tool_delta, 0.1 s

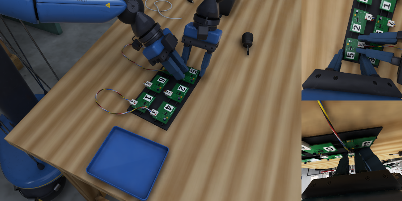R 83 478 470, 63 71 -32, 45 0 89, 20. L 122 484 492, -15 94 -31, -89 0 46, 50. Camera 506, -1 79 61, 100 1 0

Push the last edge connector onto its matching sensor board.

R497500498 L500500498
